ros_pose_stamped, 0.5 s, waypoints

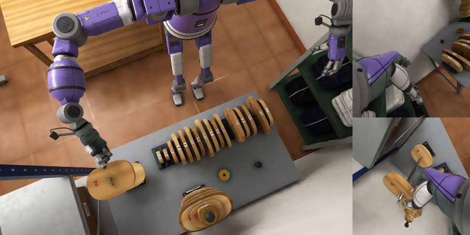R 543 -521 375, 93 36 10, 11 0 -99, 21, tips 16 23 124, 16 74 125, 7 44 68, -10 42 60. L 366 428 323, 0 0 -100, -100 0 0, 96, tips 15 12 123, 21 -106 124, 4 -106 125, -13 -107 122. Base. Camera 630 -283 1187, -23 6 -97, 28 96 0
right_pose: {position: {x: 0.5432, y: -0.5213, z: 0.3748}, orientation: {x: -0.561, y: 0.368, z: -0.432, w: 0.603}}
right_gripper: {position: 0.0209}
right_thumb: {thumb_x: 0.0156, thumb_y: 0.0228, thumb_z: 0.1244}
right_index: {index_x: 0.0155, index_y: 0.0739, index_z: 0.1254}
right_middle: {middle_x: 0.0068, middle_y: 0.0436, middle_z: 0.0676}
right_ring: {ring_x: -0.0101, ring_y: 0.0420, ring_z: 0.0595}
left_pose: {position: {x: 0.3655, y: 0.4279, z: 0.3228}, orientation: {x: 0.707, y: -0.707, z: 0.000, w: 0.000}}
left_gripper: {position: 0.0960}
left_thumb: {thumb_x: 0.0150, thumb_y: 0.0120, thumb_z: 0.1231}
left_index: {index_x: 0.0211, index_y: -0.1057, index_z: 0.1242}
left_middle: {middle_x: 0.0040, middle_y: -0.1062, middle_z: 0.1253}
left_ring: {ring_x: -0.0125, ring_y: -0.1069, ring_z: 0.1215}
base: {forward: 0.0000, left: 0.0000, turn_left: 0.000}

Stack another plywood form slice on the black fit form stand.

right_pose: {position: {x: 0.5431, y: -0.5211, z: 0.3252}, orientation: {x: -0.576, y: 0.389, z: -0.411, w: 0.590}}
right_gripper: {position: 0.0242}
right_thumb: {thumb_x: 0.0146, thumb_y: 0.0208, thumb_z: 0.1244}
right_index: {index_x: 0.0152, index_y: 0.0750, index_z: 0.1252}
right_middle: {middle_x: 0.0058, middle_y: 0.0436, middle_z: 0.0736}
right_ring: {ring_x: -0.0101, ring_y: 0.0407, ring_z: 0.0658}
